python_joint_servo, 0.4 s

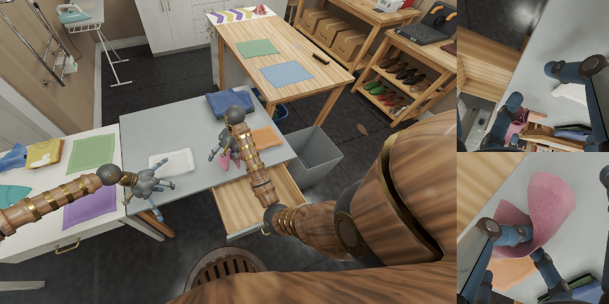R joints 10 10 -13 109 3 -115 3, 605 -225 955, 7 0 -100, 100 2 7, 2, tips 0 -13 175, 116 0 177, -11 9 175, -116 0 177. L joints 59 69 -123 105 81 -43 -65, 549 139 899, 0 -50 -87, 34 81 -47, 50, tips 0 35 179, 143 0 160, 0 -35 179, -146 0 157. Torso joints 532. Base. Head -20 56. Camera 103 -23 1764, 52 -19 -83, -34 -94 0
right.servo_j([0.171, 0.183, -0.224, 1.894, 0.046, -2.004, 0.052])
right.gripper.move(0.002)
right.move_thumb(0.000, -0.013, 0.175)
right.move_index(0.116, 0.000, 0.177)
right.move_middle(-0.011, 0.009, 0.175)
right.move_ring(-0.116, 0.000, 0.177)
left.servo_j([1.035, 1.205, -2.139, 1.830, 1.416, -0.747, -1.136])
left.gripper.move(0.050)
left.move_thumb(0.000, 0.035, 0.179)
left.move_index(0.143, 0.000, 0.160)
left.move_middle(0.000, -0.035, 0.179)
left.move_ring(-0.146, 0.000, 0.157)
torso.move(0.532)
base.move(0.000, 0.000, 0.000)
head.move(-0.348, 0.977)

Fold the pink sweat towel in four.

right.servo_j([0.137, 0.309, -0.225, 1.726, 0.078, -1.996, 0.092])
right.gripper.move(0.000)
right.move_thumb(0.000, 0.010, 0.158)
right.move_middle(0.000, -0.026, 0.145)
left.servo_j([1.036, 1.205, -2.139, 1.831, 1.416, -0.747, -1.136])
left.move_index(0.147, 0.000, 0.156)
head.move(-0.346, 0.977)
